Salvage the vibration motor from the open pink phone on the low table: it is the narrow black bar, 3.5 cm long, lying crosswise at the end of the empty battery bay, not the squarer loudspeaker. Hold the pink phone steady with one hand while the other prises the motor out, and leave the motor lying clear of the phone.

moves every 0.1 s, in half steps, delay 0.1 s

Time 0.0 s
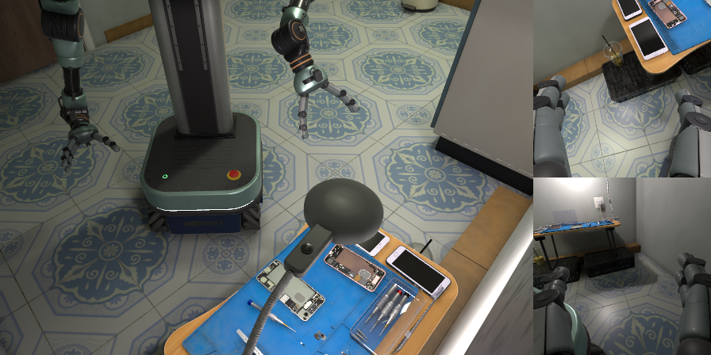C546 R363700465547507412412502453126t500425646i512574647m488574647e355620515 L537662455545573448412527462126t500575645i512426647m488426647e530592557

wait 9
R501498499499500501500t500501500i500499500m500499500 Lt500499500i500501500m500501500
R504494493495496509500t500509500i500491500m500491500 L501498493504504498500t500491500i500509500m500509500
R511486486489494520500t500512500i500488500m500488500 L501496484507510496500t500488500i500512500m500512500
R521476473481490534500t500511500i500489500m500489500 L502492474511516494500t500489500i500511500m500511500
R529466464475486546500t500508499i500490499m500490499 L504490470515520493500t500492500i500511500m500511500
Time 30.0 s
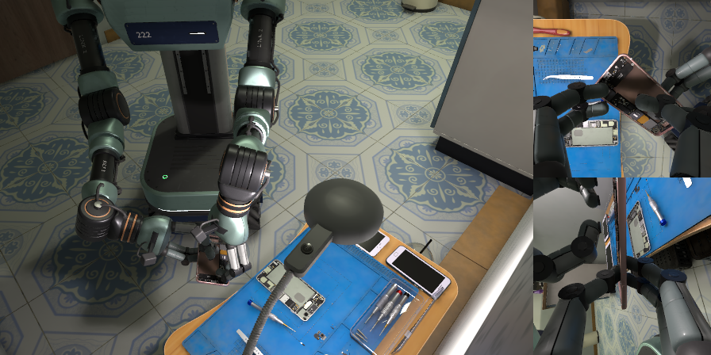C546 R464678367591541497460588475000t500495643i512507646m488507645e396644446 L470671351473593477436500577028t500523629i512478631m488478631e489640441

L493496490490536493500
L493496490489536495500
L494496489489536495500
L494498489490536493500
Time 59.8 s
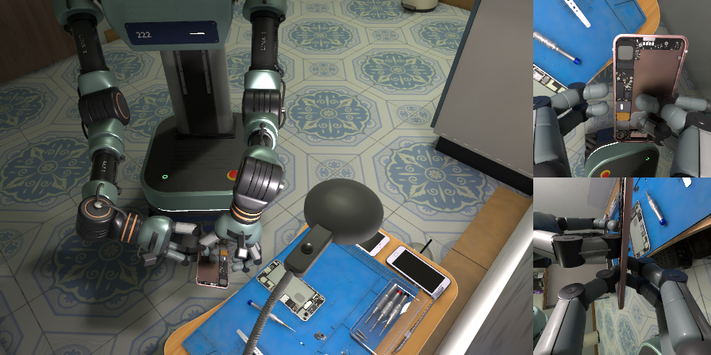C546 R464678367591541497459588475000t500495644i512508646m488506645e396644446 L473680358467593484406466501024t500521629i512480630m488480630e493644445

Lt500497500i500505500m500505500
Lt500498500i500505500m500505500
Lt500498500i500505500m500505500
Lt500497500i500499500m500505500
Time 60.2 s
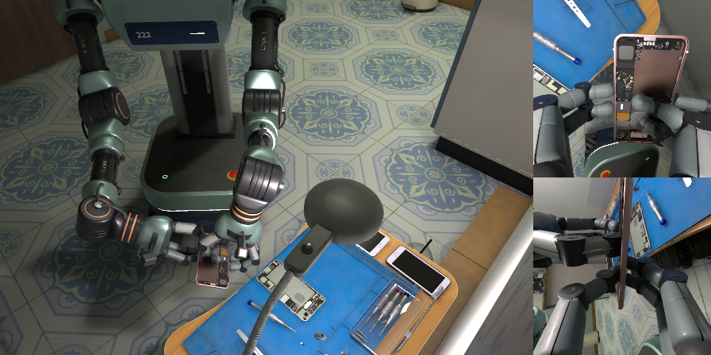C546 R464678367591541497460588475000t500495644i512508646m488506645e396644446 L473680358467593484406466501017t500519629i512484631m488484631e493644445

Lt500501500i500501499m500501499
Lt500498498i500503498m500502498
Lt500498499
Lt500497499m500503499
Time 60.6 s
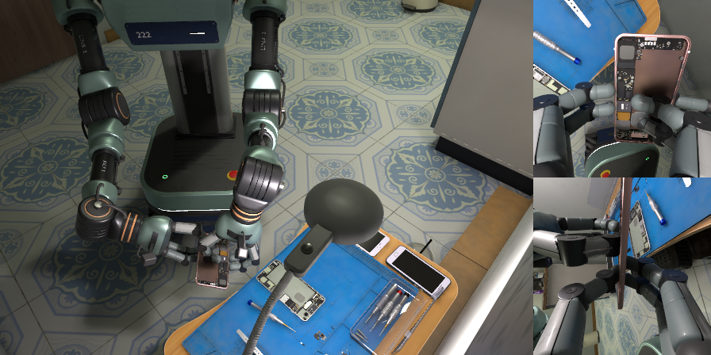C546 R464678367591541497459588475000t500495644i512508646m488506645e396644446 L473680358467593484406466501016t500518629i512485630m488485630e493644445

Li500503500
hold
hold
hold
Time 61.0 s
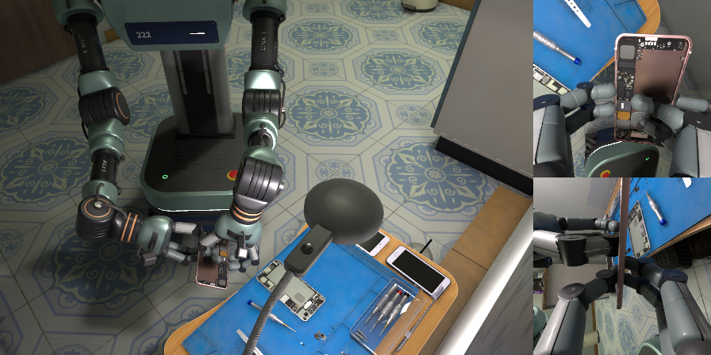C546 R464678367591541497459588475000t500494644i512508646m488506645e396644446 L473680358467593484406466501015t500518629i512486630m488486630e493644445

Rt500510495i500489495m500491496 Lt500495498i500504499m500504499
Rt500501500i500499500m500499500
Rt500499500i500501500m500501500 Li500505498m500505498
Rt500498500i500503500m500503500 Lt500494497
Rt500497499i500503499m500504499 Li500506497m500506497
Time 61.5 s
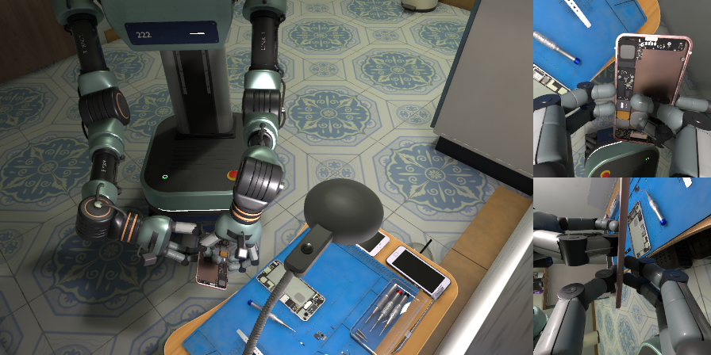C546 R464678367591541497460588475000t500493645i512509646m488507646e396644446 L473681358467593484406466501015t500518629i512486631m488486631e493644445

Rt500493500i500505500m500506500 Lt500493497
Rt500493501i500505501m500506501 L500498500
Rt500494501i500504501 Lt500492496i500507497m500507497
Ri500501501 Lt500490494i500508496m500508496
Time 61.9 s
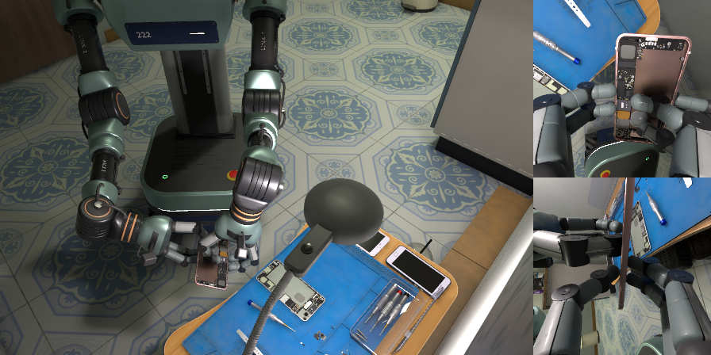C546 R464678367591541497460588475011t500486645i512515646m488513646e396644446 L473681358467593484406466501015t500518630i512486631m488486631e493644445

hold
Rm500501500
Rt500499500
hold
hold
Rt500494500i500506499m500506500
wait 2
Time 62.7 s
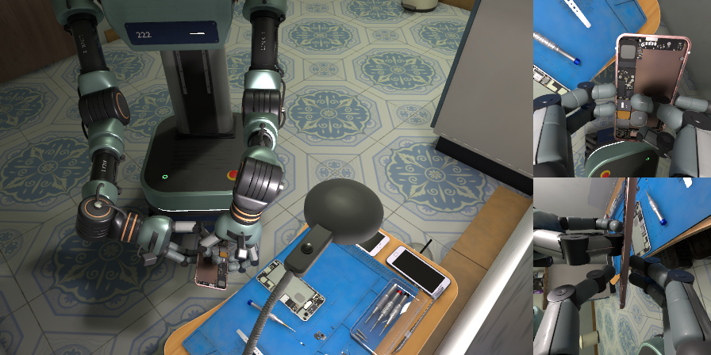C546 R464678367591541497460588475016t500482645i512516647m488516646e396644446 L473681358467593484406466501015t500518630i512486631m488486631e493644445

hold
R494496503
R487492502
R476488502
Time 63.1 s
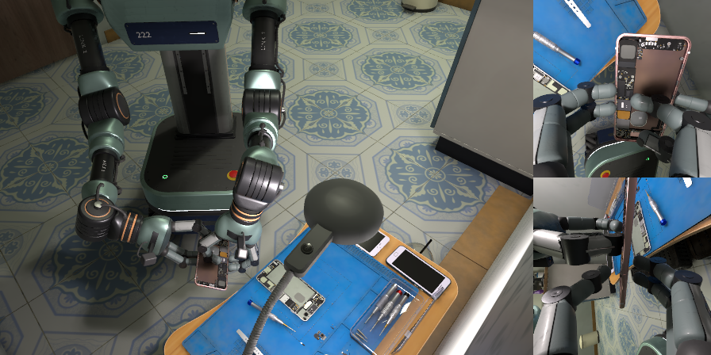C546 R464678367591541497460588475026t500478645i512521646m488521646e396644446 L473681358467593484406466501015t500518630i512486631m488486631e493644445

R466482504
R459480505
R455478504
R451476502t500493500i500507500m500507500
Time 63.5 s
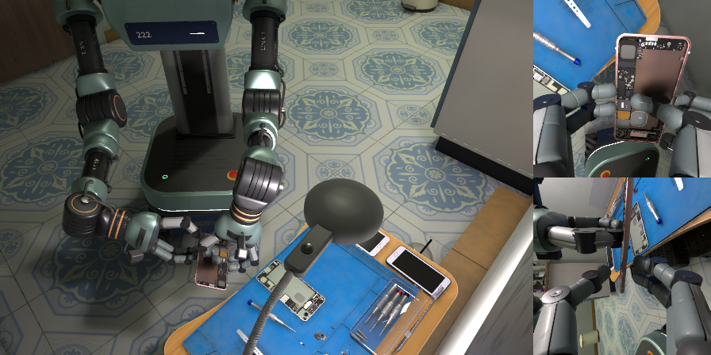C546 R457675367591541497459588475026t500478645i512521646m488521646e393647448 L473681358467593484406466501015t500518630i512486631m488486631e493644445

R446474504
R451476502
R459480502
R476486502
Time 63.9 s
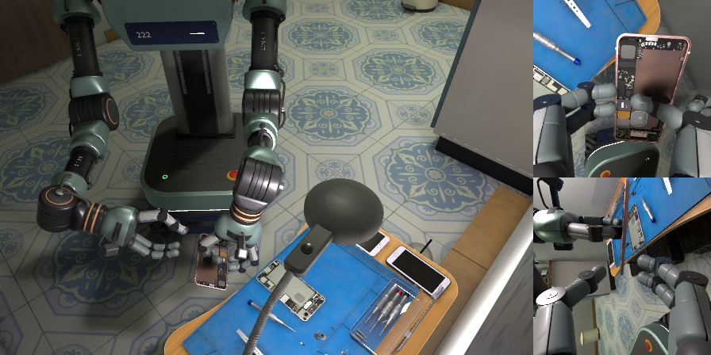C546 R445670367591541497459588475039t500471645i512527646m488527646e386649448 L473681358467593484406466501015t500518630i512486631m488486631e493644445

hold
R499496501
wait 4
R501498501 Lm500507497
hold
hold
hold
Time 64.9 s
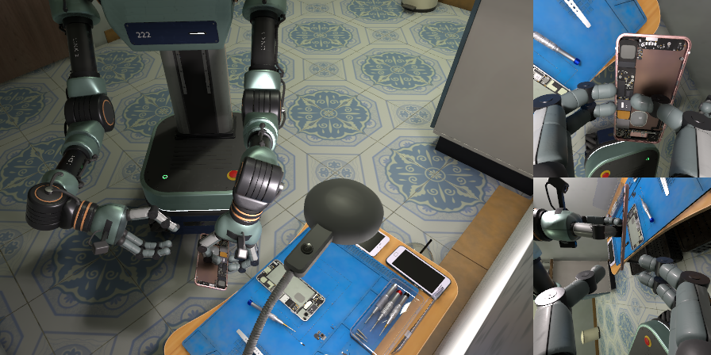C546 R443669367591541497460588475040t500471645i512528646m488528646e385649448 L473681358467593484406467501015t500518630i512486631m488486631e493644445

L504498501499504499500
L510498504497508497500
L520496505494516494500
L528496505493524493500
L533496506491530492500
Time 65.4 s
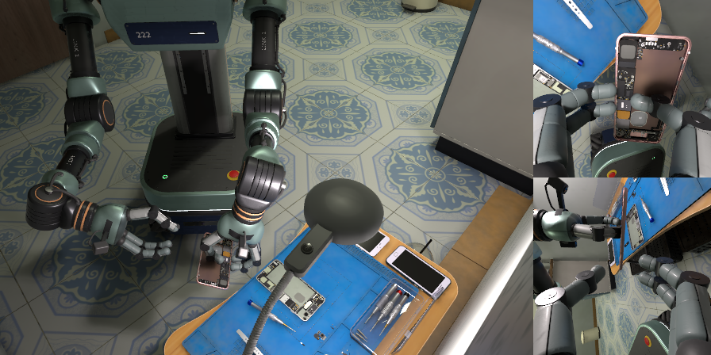C546 R443669367591541497460588475040t500471645i512528646m488528646e385649448 L475681358468593484405469507015t500518630i512486631m488486631e494645445

L533498506491532492500
L533498506490532490500
L534500505490530490500
L535500506493532490500
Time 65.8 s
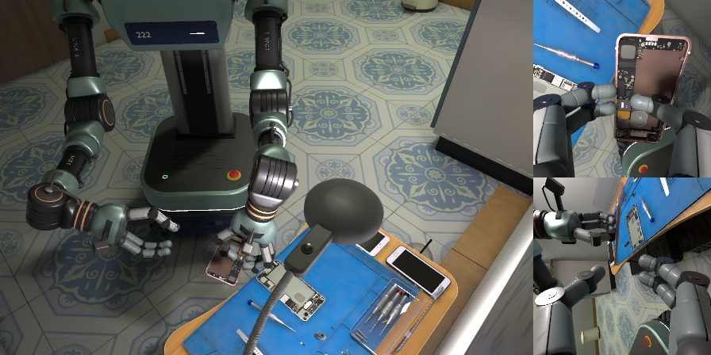C546 R443669367591541497460588475040t500471645i512528646m488528646e385649448 L482681359470594485408476531015t500518630i512486631m488486631e498645445

L538500506493534490500
L535500506491532492500
L535502506491532492500
L533502506493532490500
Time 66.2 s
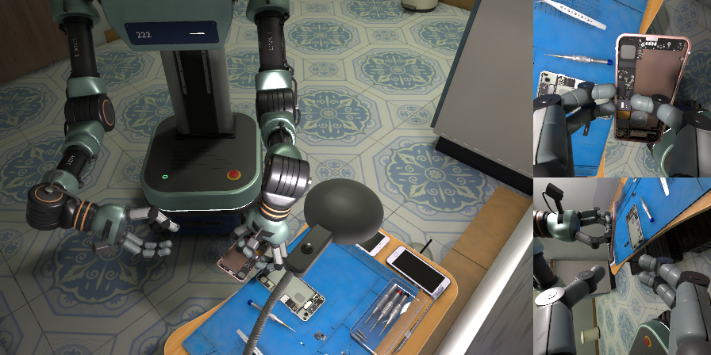C546 R443669367591541497460588475040t500471645i512528646m488528646e385649448 L490681360473595486416484553015t500518630i512486631m488486631e502645445

L533500506493532490500
L535502506493532490500
L535504506494532492500
L534504505494532492500
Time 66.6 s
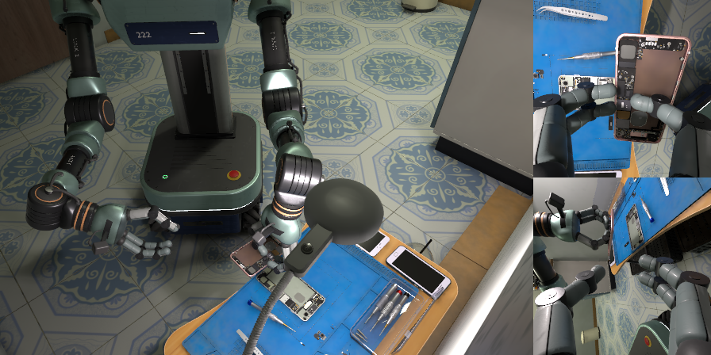C546 R443669367591541497460588475040t500471645i512528646m488528646e385649448 L497682361477596487431493572015t500518630i512486631m488486631e506645446

L534502505494532492500
L533504506494530492500
L535506506494532492500t500489493i500507497m500507498
L533506506494532492500
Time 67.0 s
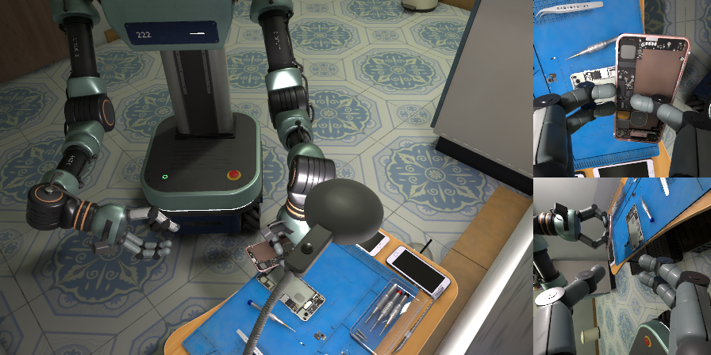C546 R444669367591541497460588475040t500471645i512528646m488528646e385649448 L505684363480597488452501587015t500518630i512486631m488486631e510645447

L534506505494532492500
L533506506494532492500
L534506508494532492500
L535508506496532493500
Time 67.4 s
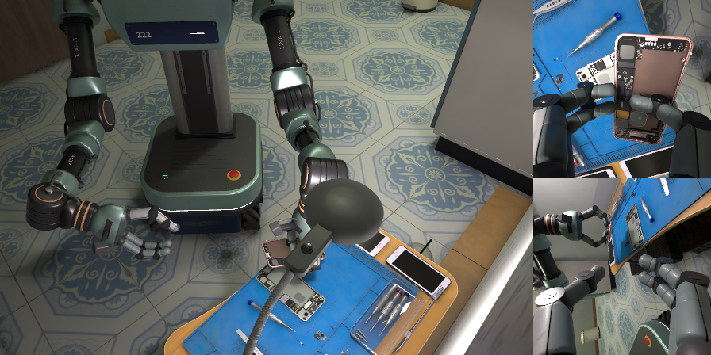C546 R444669367591541497460588475040t500471645i512528646m488528646e385649448 L512686363483598488471506596014t500517630i512486632m488486632e513645448

L534510505497532492500
L534510505497532492500
L533508506494532492500
L533508506496532493500
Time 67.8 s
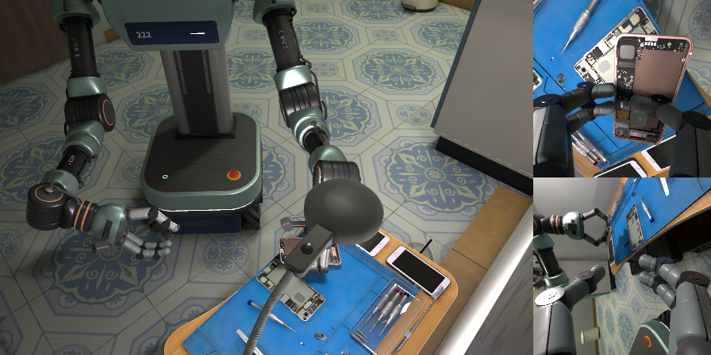C546 R444669367591541497460588475040t500471645i512528646m488528646e385649448 L520688364486598489498511599014t500517630i512486632m488486632e518644449

L533510506497532492500
L535512506497534492500i500509496m500508496
L535512506497534492500
L535512506497534492500
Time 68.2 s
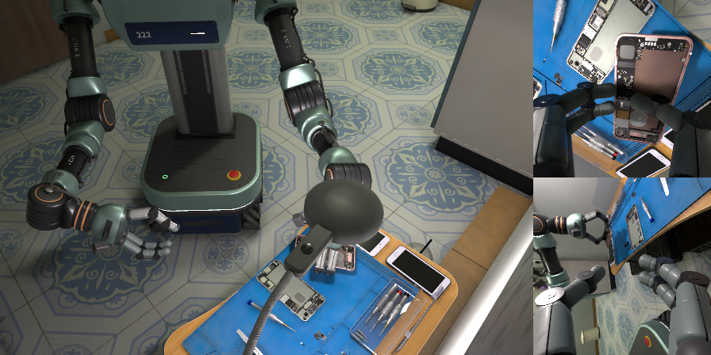C546 R444669367591541497460588475040t500471645i512528646m488528646e385649448 L528691366489599490523512596014t500517630i512486632m488486632e521643449

L534512505497534492500
L534514508498534493500
L534514508498532493500
L534514505498530493500
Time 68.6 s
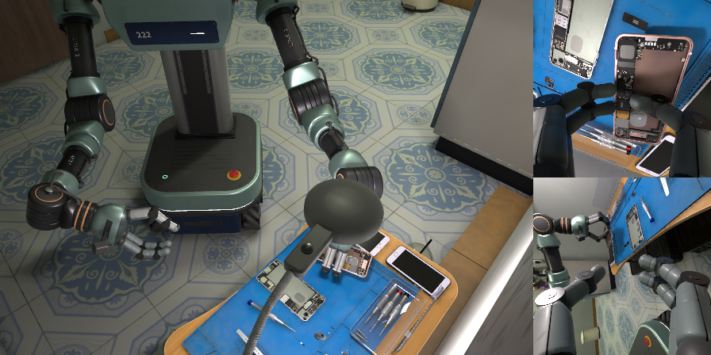C546 R444669367591541497460588475040t500471645i512528646m488528646e385649448 L534694367491599491544512589014t500517630i512486632m488486632e523643450

L530512504498528493500
L521506504498522493500
L513502504498514496500
L506500503
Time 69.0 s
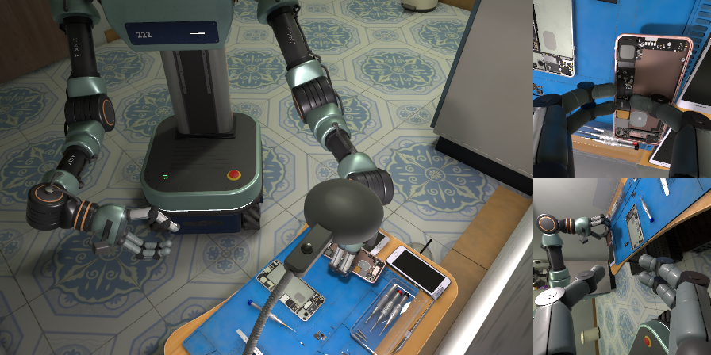C546 R444669367591541497460588475040t500471645i512528646m488528646e385649448 L541697367494599491562510578014t500517630i512486632m488486632e525642450

hold
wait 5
L499496501
Lt500491494i500509495m500509495
hold
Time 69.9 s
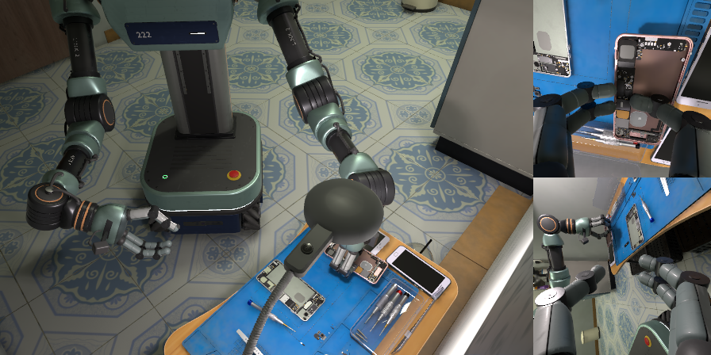C546 R444669367591541497460588475040t500471645i512528646m488528646e385649448 L541698367495599491564510577014t500517630i512486632m488486632e525642450

hold
L500508503
L500520503499500501500
L502530504497500503500
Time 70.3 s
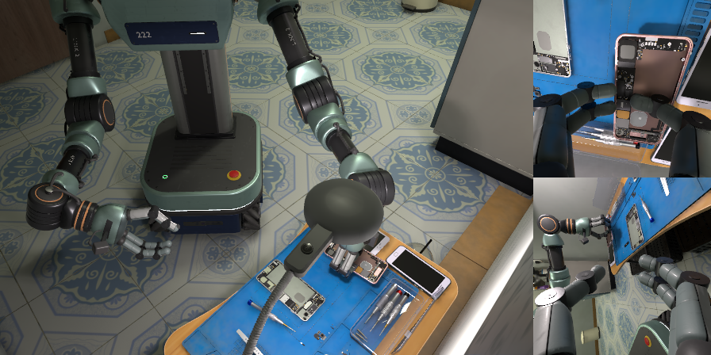C546 R444669367591541497460588475040t500471645i512528646m488528646e385649448 L541698367494599491564510577014t500518630i512486632m488486632e525642450

L503534503497500503500
L501530501
L499518501497500500500
L499510501
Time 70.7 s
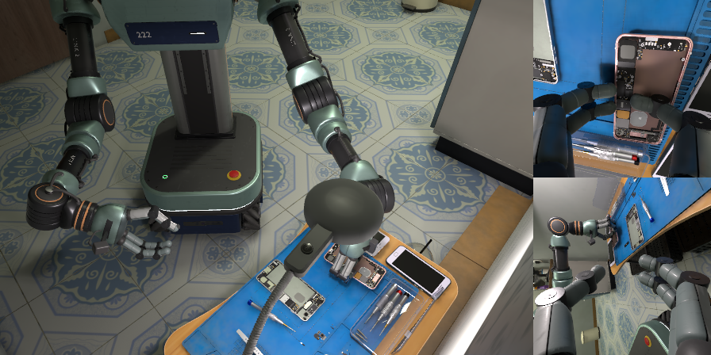C546 R444669367591541497460588475040t500471645i512528646m488528646e385649448 L542706368493599490563512576014t500518630i512486632m488486632e525642450

L500506503
hold
hold
hold
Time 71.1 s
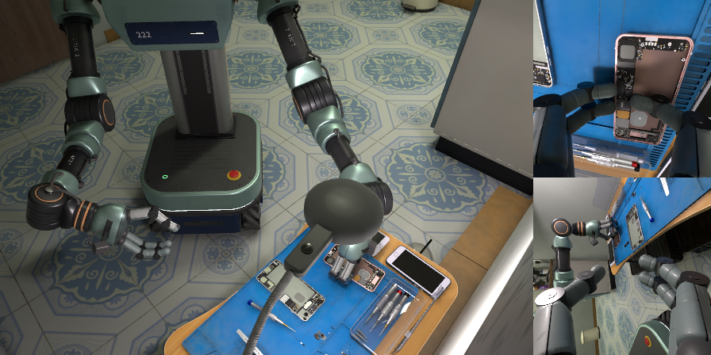C546 R444669367591541497460588475040t500471645i512528646m488528646e385649448 L542707368493599489563513576015t500518630i512486632m488486632e525643451

Lt500495498i500504498m500504498
Lt500501500i500501500m500501500
Lt500502500i500498500m500498500
Lt500503500i500497500m500497500
Lt500504500i500495500m500495500
Lt500507500i500492499m500491499
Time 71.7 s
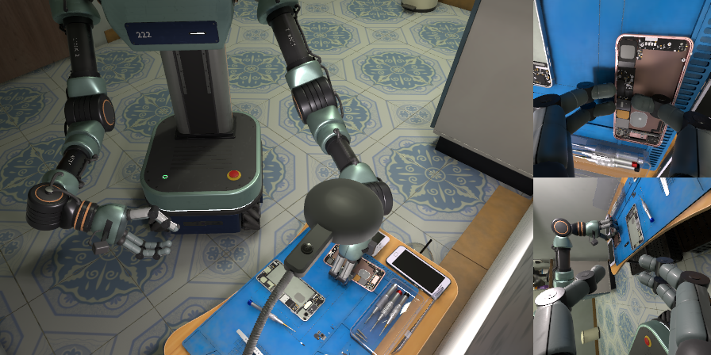C546 R444669367591541497460588475040t500471645i512528646m488528646e385649448 L542708368493599489563513576017t500519630i512485632m488485632e525643451

Lt500506501m500493499
Lt500506501
hold
hold
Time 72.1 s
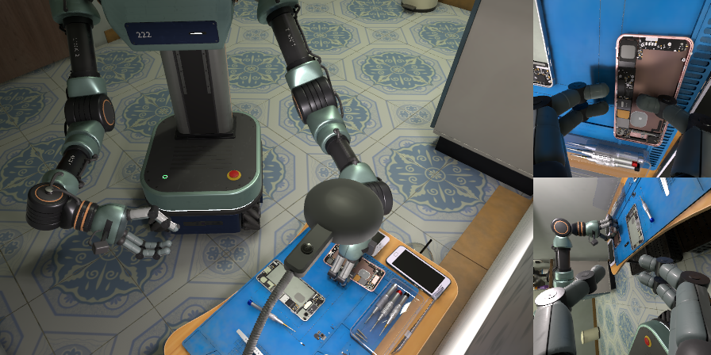C546 R444669367591541497460588475040t500471645i512528646m488528646e385649448 L542707368493599489563513576030t500525630i512478631m488477631e525643451

L500494500t500502500
L499486501
L499472504t500509501i500492500m500492500
L497458509496500499500t500507501i500490501m500490501
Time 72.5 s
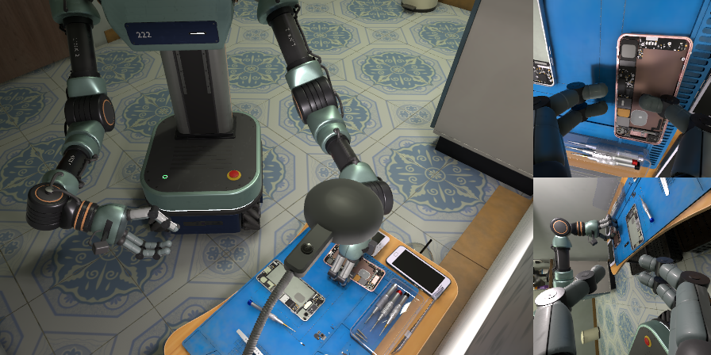C546 R444669367591541497460588475040t500471645i512528646m488528646e385649448 L542706368493599489563513576033t500527630i512477631m488477631e525643451

L495450517489498495500m500492501
L489448531484498490500
L487446540479496488500
L483442544474496486500
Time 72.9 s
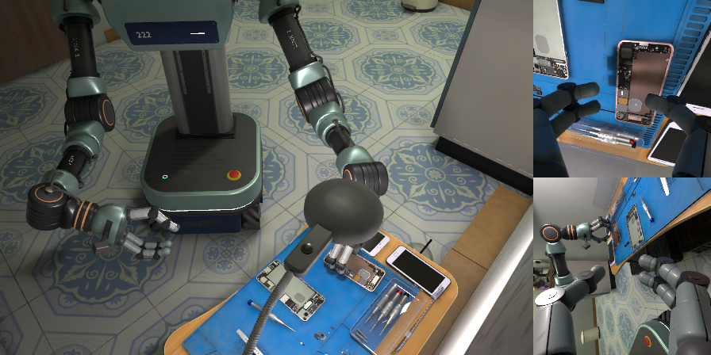C546 R444669367591541497460588475040t500471645i512528646m488528646e385649448 L541697371497598482563516576049t500534631i512468632m488468632e528648460

L481440548473496485500
L484446543476498488500
L488460533481498490500
R500498500 L493478519
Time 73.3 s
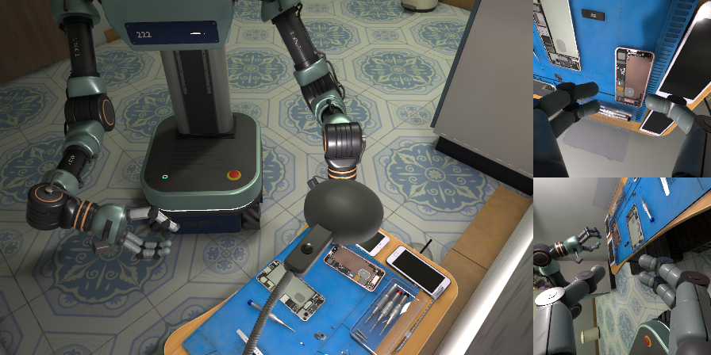C546 R444669367591541497460588475040t500471645i512528646m488528646e385649448 L538685380508593464563523574050t500534631i512467632m488468632e534655477

L496490507
L499496501500500500500
hold
hold
